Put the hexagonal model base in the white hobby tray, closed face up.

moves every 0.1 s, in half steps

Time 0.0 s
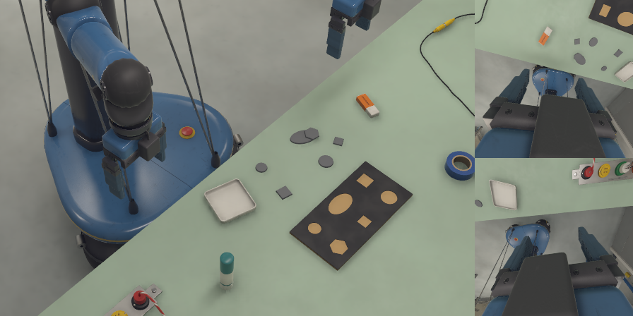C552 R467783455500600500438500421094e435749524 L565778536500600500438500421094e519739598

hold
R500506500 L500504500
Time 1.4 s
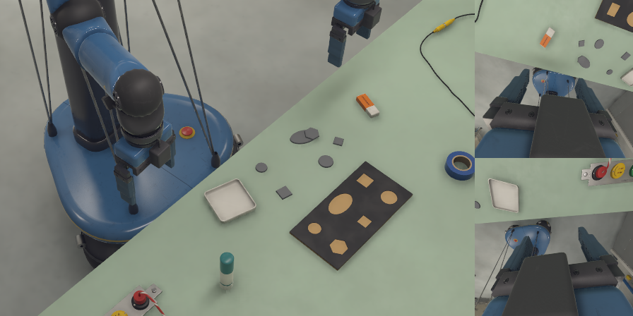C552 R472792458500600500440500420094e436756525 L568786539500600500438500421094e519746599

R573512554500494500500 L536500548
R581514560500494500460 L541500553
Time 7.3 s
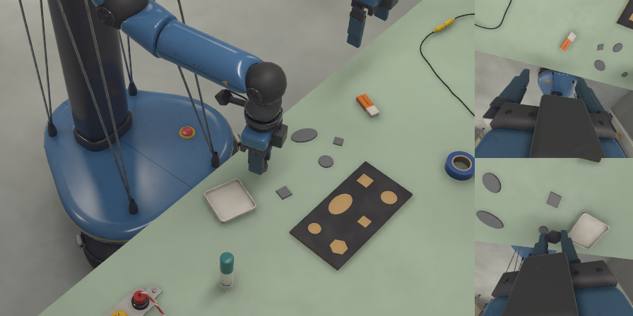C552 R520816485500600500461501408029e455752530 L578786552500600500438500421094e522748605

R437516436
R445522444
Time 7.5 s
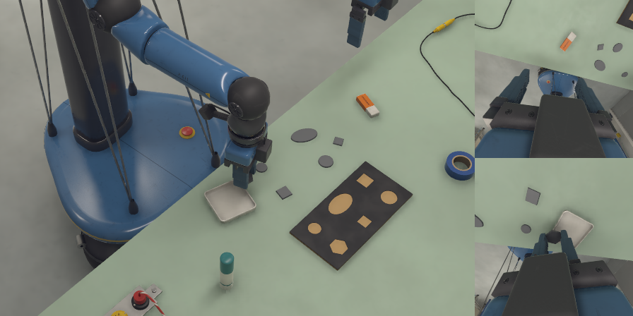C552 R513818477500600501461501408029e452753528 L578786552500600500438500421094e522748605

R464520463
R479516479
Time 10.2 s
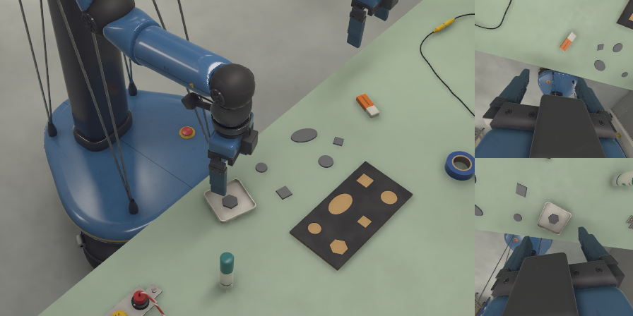C552 R508802472500600500461500408094e450753526 L578786552500600500438500421094e522748605

hold
hold
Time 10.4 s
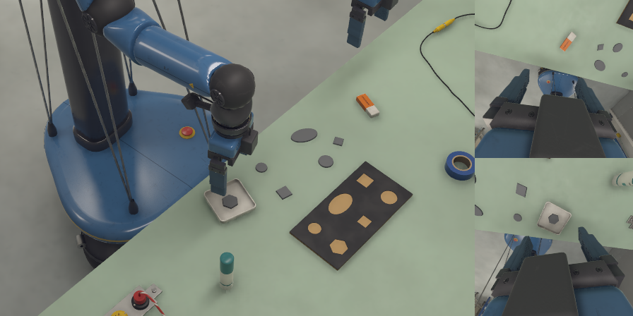C552 R508802472500600500461500408094e450753526 L578786552500600500438500421094e522748605

hold
hold
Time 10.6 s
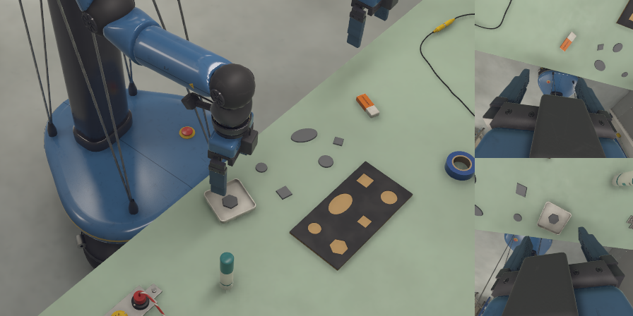C552 R508802472500600500461500408094e450753526 L578786552500600500438500421094e522748605

hold
R500498500
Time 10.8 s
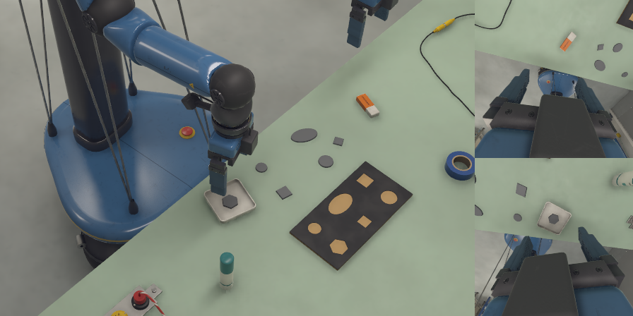C552 R508802472500600500461500408094e450753526 L578786552500600500438500421094e522748605

hold
hold
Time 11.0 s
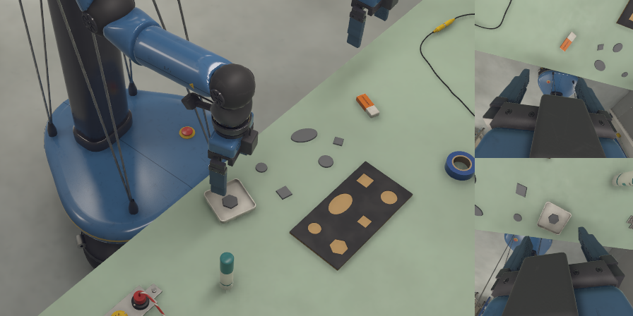C552 R508802472500600500461500408094e450753526 L578786552500600500438500421094e522748605

done
